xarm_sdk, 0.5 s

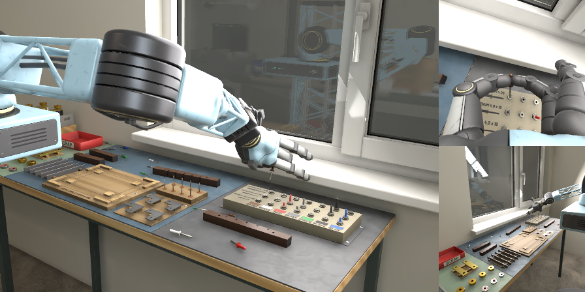R 667 -399 105, 79 0 -61, 11 -98 15, 0, tips 0 -14 158, 30 94 177, 0 8 160, -30 95 176. Camera -450 -945 509, 80 53 -27, 55 -83 2
arm.set_servo_cartesian([667.4, -399.5, 104.9, 166.3, -51.2, 17.1])
arm.set_gripper_position(0)
arm.move_thumb(0.0, -13.6, 157.7)
arm.move_index(30.3, 94.5, 176.7)
arm.move_middle(0.0, 8.4, 160.2)
arm.move_ring(-30.3, 95.2, 176.5)

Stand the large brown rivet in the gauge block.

arm.set_servo_cartesian([667.4, -389.1, 96.4, 162.9, -59.2, 39.8])
arm.set_gripper_position(1)
arm.move_thumb(0.0, -9.1, 154.9)
arm.move_middle(0.0, -0.1, 155.4)
arm.move_ring(-30.3, 95.7, 175.9)
